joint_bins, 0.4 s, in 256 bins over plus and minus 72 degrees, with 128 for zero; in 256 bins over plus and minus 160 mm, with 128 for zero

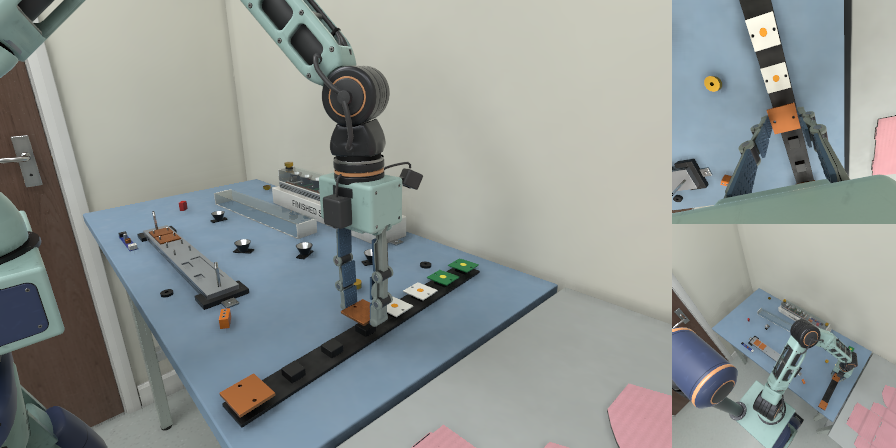R joints -5 43 -40 112 42 41 -64, 437 -206 52, 1 0 -100, 5 -100 0, 45. Torso joints 409. Base. Camera 97 -579 355, 59 73 -34, 77 -64 -4

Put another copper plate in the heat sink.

110 115 125 142 122 124 122 63 128 128 128 128
